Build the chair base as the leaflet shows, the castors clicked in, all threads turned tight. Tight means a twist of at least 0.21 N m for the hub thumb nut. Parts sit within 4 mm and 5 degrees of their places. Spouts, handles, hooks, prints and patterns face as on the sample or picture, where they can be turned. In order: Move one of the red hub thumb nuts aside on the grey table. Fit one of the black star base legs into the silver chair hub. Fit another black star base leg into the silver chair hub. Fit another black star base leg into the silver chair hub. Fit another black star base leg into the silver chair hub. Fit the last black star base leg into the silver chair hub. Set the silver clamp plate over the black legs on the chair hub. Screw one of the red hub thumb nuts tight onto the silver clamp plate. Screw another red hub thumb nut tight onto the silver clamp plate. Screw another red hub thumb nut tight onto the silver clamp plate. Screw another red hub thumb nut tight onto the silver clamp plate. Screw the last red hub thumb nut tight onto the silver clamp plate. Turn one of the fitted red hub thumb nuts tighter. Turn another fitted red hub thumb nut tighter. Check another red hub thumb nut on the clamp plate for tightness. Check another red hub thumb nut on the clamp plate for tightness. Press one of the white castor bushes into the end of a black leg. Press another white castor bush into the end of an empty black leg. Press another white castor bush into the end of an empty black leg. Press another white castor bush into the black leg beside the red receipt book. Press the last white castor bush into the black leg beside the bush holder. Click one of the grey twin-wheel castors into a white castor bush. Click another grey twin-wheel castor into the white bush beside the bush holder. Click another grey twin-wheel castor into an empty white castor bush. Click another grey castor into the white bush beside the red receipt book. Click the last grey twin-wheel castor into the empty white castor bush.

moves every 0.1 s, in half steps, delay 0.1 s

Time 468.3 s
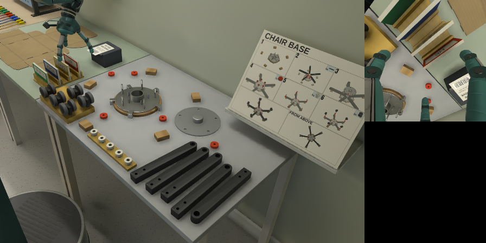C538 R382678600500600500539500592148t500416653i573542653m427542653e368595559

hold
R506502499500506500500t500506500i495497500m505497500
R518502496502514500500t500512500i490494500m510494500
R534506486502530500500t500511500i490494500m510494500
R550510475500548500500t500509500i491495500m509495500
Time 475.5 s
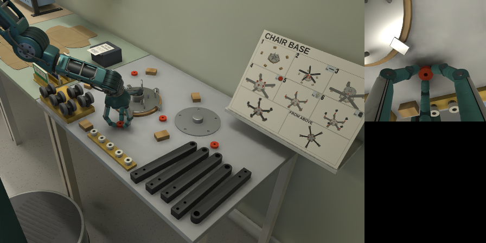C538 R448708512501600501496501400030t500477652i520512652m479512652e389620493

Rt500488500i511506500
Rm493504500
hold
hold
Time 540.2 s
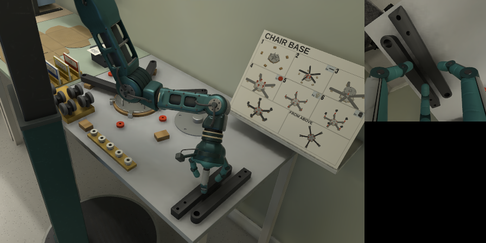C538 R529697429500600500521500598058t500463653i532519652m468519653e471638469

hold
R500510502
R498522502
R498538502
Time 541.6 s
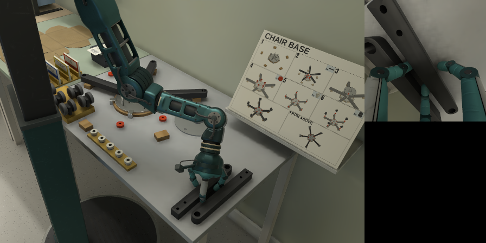C538 R529708430500600500521500598057t500464653i532518652m468518653e472637469

Rt500510500i490494500m505497500
Rt500499500i501500500m506497500
Rt500503498i494496497m506497497
Rt500508497i487493495m512494495
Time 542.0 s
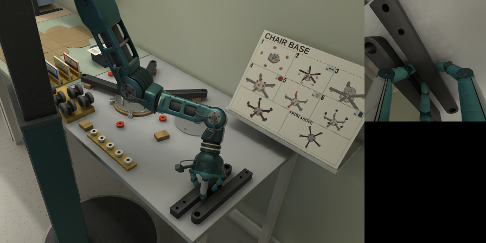C538 R529708430500600500521500598044t500472653i529517654m475515654e472637469

Rt500513495i481489492m515492493
Rt500512496m515492493
hold
hold
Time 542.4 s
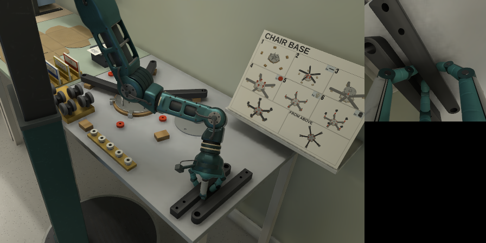C538 R529708430500600500521500598036t500477651i529517653m481511651e472637469

R500484500t500506497
R500466500
R500450500
R501438504500498500500
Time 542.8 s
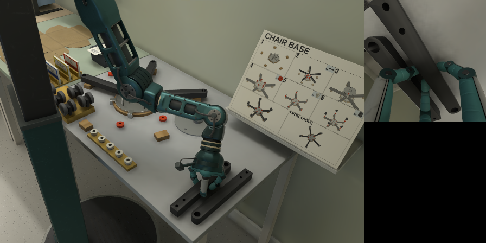C538 R529705430500600500521500598034t500479650i530517653m483510650e471638469

R504426520500492500500
R509422541500484500500
R515440568500474500500
R519464592500466500500
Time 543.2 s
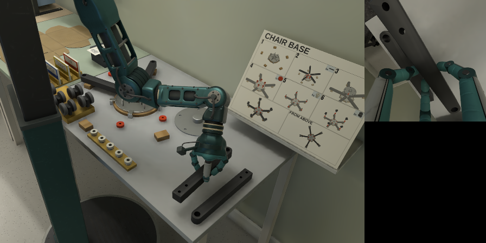C538 R530690434500600500515500599034t500479650i530517653m483510650e470638471

R514486608500460502500
R508496611500458502500
R501498613502456500500
R494498610502456500500
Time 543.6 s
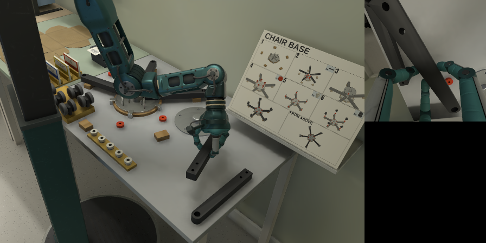C538 R533686455500600499487501599034t500479650i530517653m483510650e466640478

R486500610502456500500
R479500609502456500500
R473500607502454500500
R466498604500454502500
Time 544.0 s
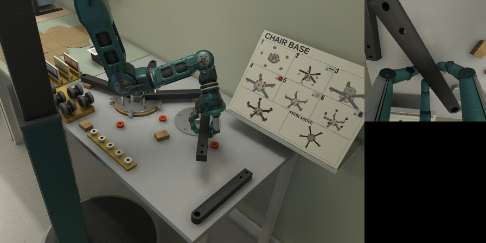C538 R530686479500600500456500590034t500479650i530517653m483510650e459642484

R457498602500454502500
R451500599502452502500
R441500595502450500500
R437498592502450500500
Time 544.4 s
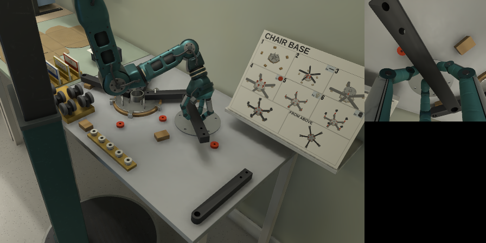C538 R522686501500600499428500569034t500479650i530517653m483510650e451643486

R429498586502450502500
R423500579500448502500
R418500572500446502500
R413498567502446502500
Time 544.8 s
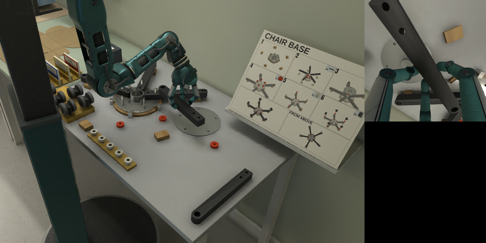C538 R507686519500600499407500537034t500479650i530517653m483510650e443644483

R404498558502446502500
R401500551500444502500
R397500542500442502500
R395500534502440502500
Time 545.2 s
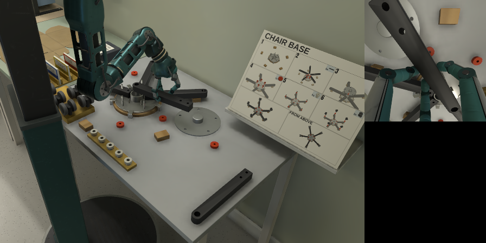C538 R487686532500600499400500497034t500479650i530517653m483510650e438644477

R390500523502438502500
R390500510500438502500
R389500500500436502500
R389500490500434502500
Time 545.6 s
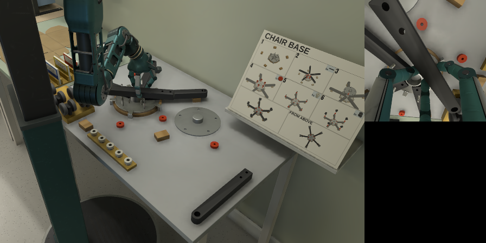C538 R464686538501600499411501454034t500479650i530517653m483510650e438643466

R392500477500432502500
R398500467498432502500
R409500459498434502500
R423500458500440502500
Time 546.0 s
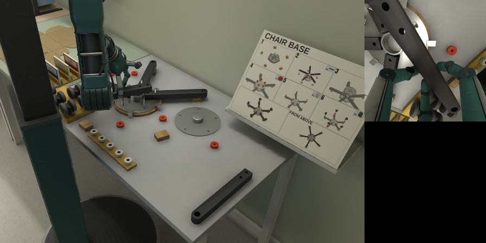C538 R441686533502600499444500417034t500479650i530517653m483510650e446640456

R447510467500458502500
R470520478498476502500
R488516490498490502500
hold
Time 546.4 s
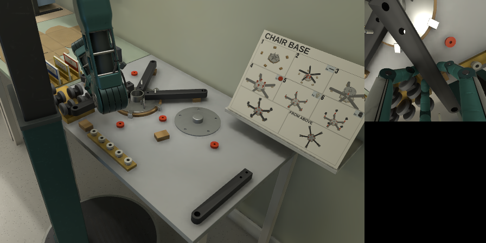C538 R430688527502600500474500404034t500479650i530517653m483510650e456638453

R500500500
R500500500
hold
hold
hold
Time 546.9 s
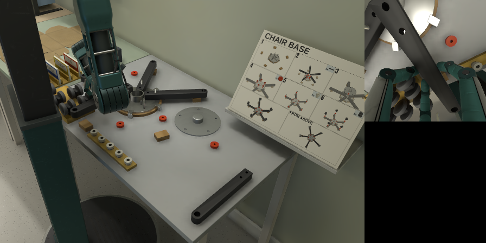C538 R429689526501600499475500403034t500479650i530517653m483510650e456638452

R500502502496500499500
R498506502493500497500
R498514502495500497500
R500520502497500497500
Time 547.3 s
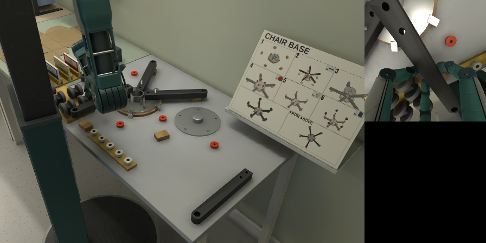C538 R429690526502600497475497403034t500479650i530517653m483510650e455639454

R500522500
R500522500
R500522500
R500520500
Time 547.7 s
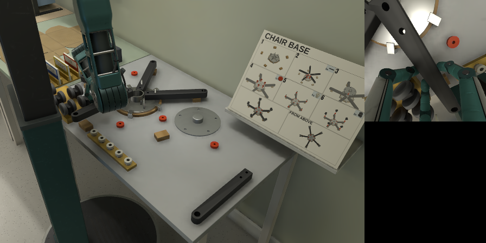C538 R429695527503600496474497403034t500479650i530517653m483510650e455639455

hold
R500502500
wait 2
R500506500
R500516500
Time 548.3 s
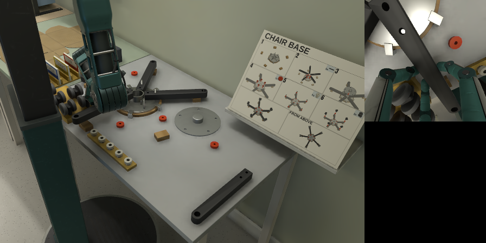C538 R429697527503600496474497403034t500479650i530517653m483510650e455639454

R500520500
R500522500
R500518500
R500514500500500502500
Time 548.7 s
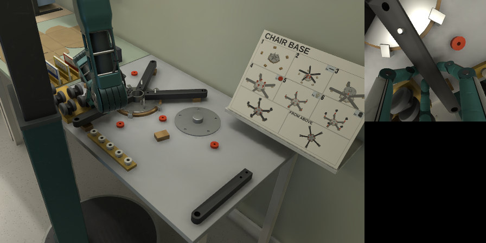C538 R429702527503600496474497403034t500479650i530517653m483510650e455639455

hold
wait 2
R500500500t500505498m509495496
Rt500500499i485491495m503498498
Rt500491502i494497498m493504501
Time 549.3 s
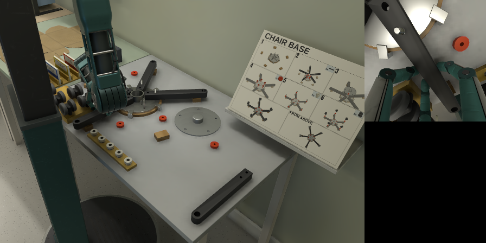C538 R429704527502600496474497403034t500479650i530518653m483510650e455639454

Rt500485502i501500499m486508502
Rt500485502i502501499m486508502
Rm488507501
Rt500497501m495503501
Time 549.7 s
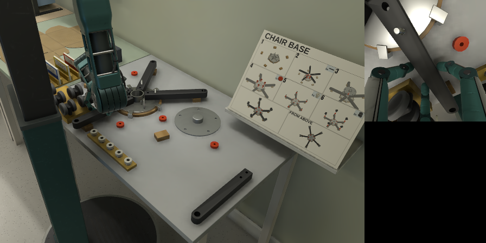C538 R429703527502600496474497403054t500464652i531518652m470517652e455639454

Rm499501500
Rt500501500m501499500
hold
R500496500
R500480500
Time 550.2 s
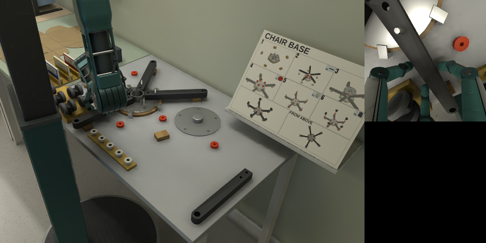C538 R429703527503600496474497403058t500463652i532519652m468519652e455639454

R502460500500502500500
R508434500500508500500
R521422501500516500500
R546446506500538500500
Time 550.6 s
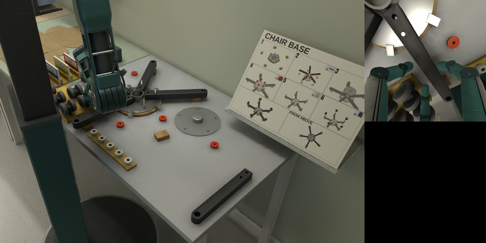C538 R430693527502600496471497404058t500463652i532519652m468519652e455639454

R571480507500558500500
R585498504500568500500
R590500498502570498500
R591500494502570498500
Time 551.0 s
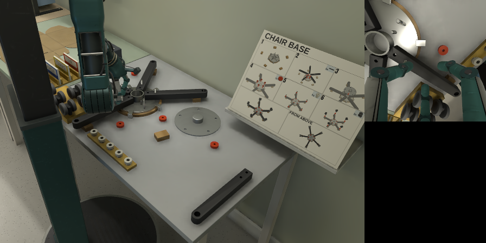C538 R445688527499600496434497425058t500463652i532519652m468519652e447639452

R593500487500572498500
R595502483500570498500
R596502479500570498500
R598500472500570498500
